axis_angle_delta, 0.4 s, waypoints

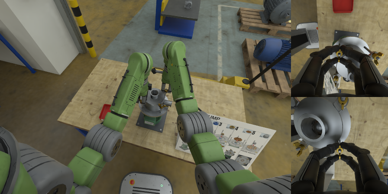R 583 -65 1031, -1 0 -100, 99 -12 -1, 0, tips 18 -6 146, 18 9 146, -18 8 146, -18 -7 146. L 499 65 1032, 0 0 -100, 99 -10 0, 0, tips 18 8 146, 18 -7 146, -18 -9 147, -18 6 146. Base. Head 6 56. Camera 106 7 1644, 56 5 -83, 10 -100 0

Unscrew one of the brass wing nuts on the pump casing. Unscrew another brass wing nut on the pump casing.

right position: 0.0 0.0 0.1; rotation: 0.02 -0.01 1.00 24.7; thumb: 0.0 1.0 -0.6; index: 0.0 -1.8 -0.9; middle: 0.0 -1.9 -1.0; ring: 0.0 1.8 -0.9
left position: 0.0 -0.1 0.0; rotation: 0.00 0.01 1.00 24.6; thumb: 0.0 -1.2 -0.5; index: 0.0 1.6 -0.8; middle: 0.0 2.1 -1.0; ring: 0.0 -1.7 -0.8
base: 0.0 0.0 0.0
